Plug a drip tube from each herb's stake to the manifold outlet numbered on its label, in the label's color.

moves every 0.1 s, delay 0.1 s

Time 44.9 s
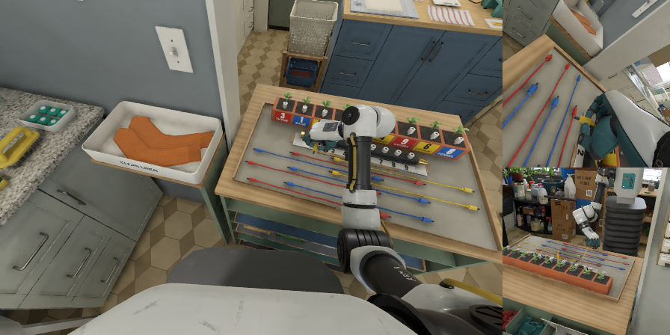C557 R554644366507597523410496543001t518536606i518558608m506545563r490543556l478542550e558621274 E503557

R509488520525497490500
R509488520526497490500
R509489521526497490500t501511494i503487492
R509490522525497490500t501514493i503485490
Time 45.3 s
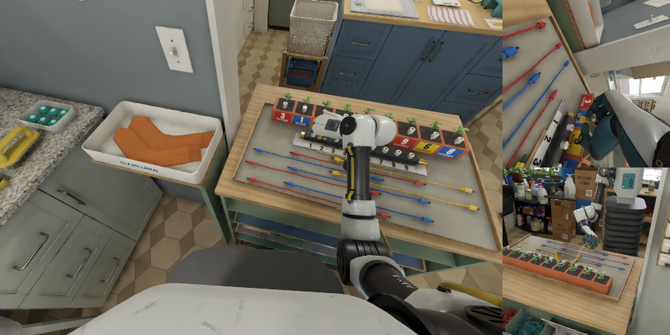C557 R558639377519579558408494538001t518536606i518558608m506545563r490543556l478542550e558624269 E503557

R509492525525497491500t501516491i504483488
R510494528525497491500t502518490i504481487
R512496533523498491500t502520488i504480485
R513498538520498492500t503521487i505479485
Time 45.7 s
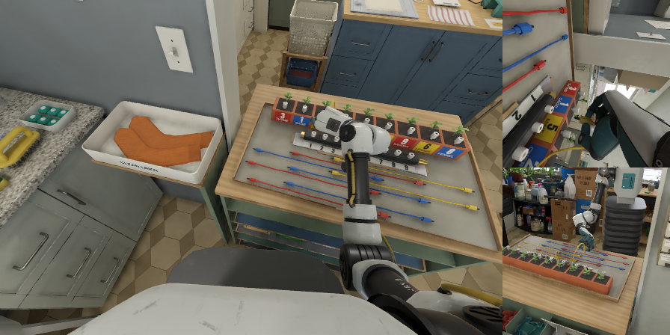C557 R563635390524550583405494531000t518536605i519558608m506545563r490543556l478542550e559624267 E503557

R512499539512499495500
R510501536
R507501529
R506501522
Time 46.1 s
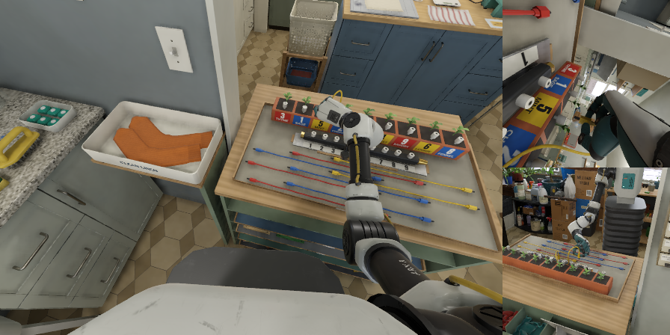C557 R569635407526536590405495529000t518536605i518557608m506545563r490543556l478542550e561618278 E503557

R504501515
R503501511t502517490i504483488m500500499
R501500505t501513494i503486492m500501498r499501499
Rt501509496i502490494
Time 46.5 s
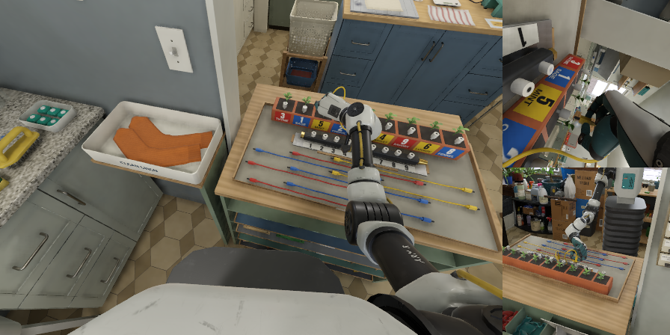C557 R571637413526536590405495529000t518536605i518558608m506545563r490543556l478542550e562612287 E503557

Rm500501500
Rm500499501
hold
hold
R498500500496500501500
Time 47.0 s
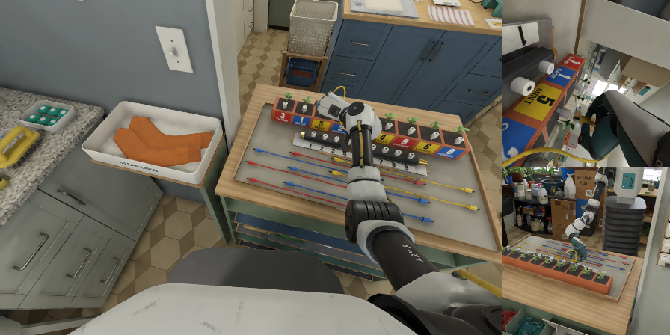C557 R571637413526536590405495529001t518536606i518558608m506545562r489544555l478542550e562611287 E503557

R498502500493500502500
R498502500495500501500
R499503499
R499501499
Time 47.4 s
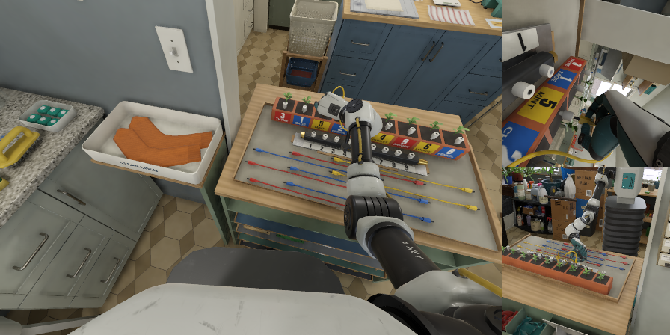C557 R570639413525542587405496530001t518536606i518558608m506545562r489544555l478542550e561610289 E503557

R499501498
R499502498
R499503499
R499503499t501510495i502488493r500500501
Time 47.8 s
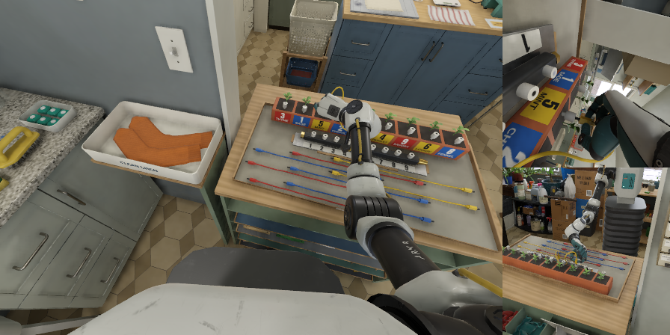C557 R571640414525542587405496530001t518536605i518558608m506545562r489544555l478542550e561610289 E503557

Rt502512494i503486492
Rt502515492i503484490
R499501499t503517491i504482488
Rt503520488i504480485
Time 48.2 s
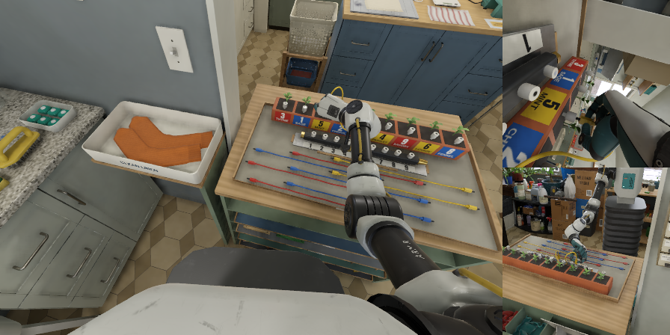C557 R571640414525542587405496530001t517536605i519558608m506545562r489543556l478542550e561610290 E503557

R499503498i504479485
R499506498
R499507498t504521487
R499508498
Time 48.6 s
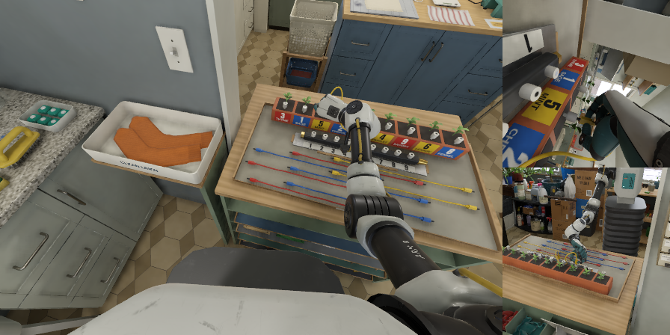C557 R571641414525542587405496530000t516536605i519558608m506545562r489543556l478542550e561610290 E503557

hold
hold
hold
R500503498t504516491i504484490
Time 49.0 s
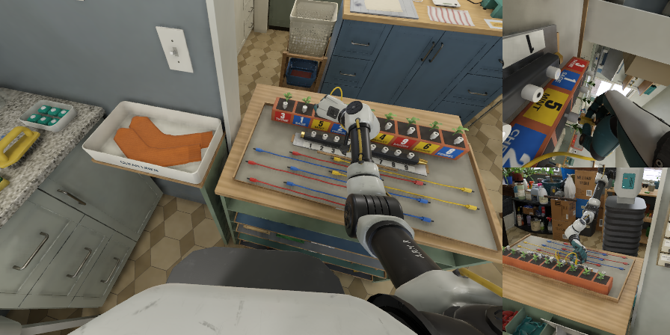C557 R571641414525542587405496530000t516536605i518558608m506545562r489543556l478542550e561609290 E503557

R500500498t501506497i501494497
R499499499t500499500i500501500
R499498499t500496501i500503500
R498494498t500496502
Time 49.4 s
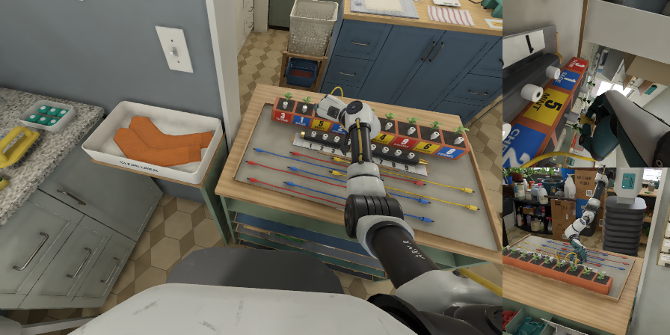C557 R571641414525542587405496530002t516535605i518560608m506545562r489543556l478542550e561610289 E503557

R498491498t500497501
R498488498t500500499
R497489498
Ri500501500m500500501
